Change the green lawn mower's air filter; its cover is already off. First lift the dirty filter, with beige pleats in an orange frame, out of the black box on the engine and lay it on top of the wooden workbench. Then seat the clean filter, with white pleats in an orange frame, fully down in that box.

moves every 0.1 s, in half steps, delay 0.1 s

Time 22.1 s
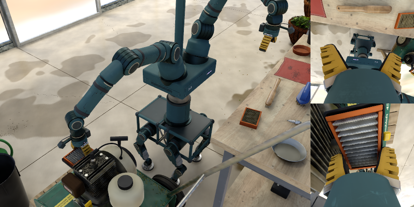C538 R411748477500600500423500563071e468648513 L640660568500600500437500423087e607592643

hold
hold
R502492502
R504480504
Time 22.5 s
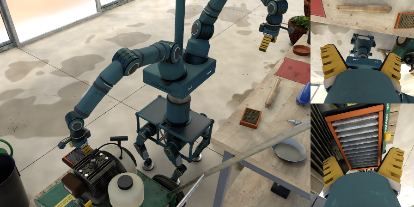C538 R411749477500600500423500563087e468648513 L640660568500600500437500423087e607592643

R507460508
R513434517
R520418527
R527414534
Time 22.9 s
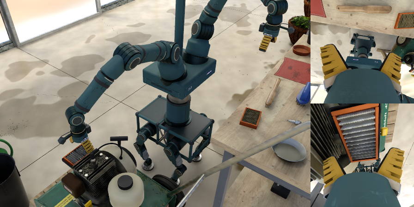C538 R413740479500600500423500563087e470640515 L640660568500600500437500423087e607592643

R529424534
R524438530
R518458521
R509476513
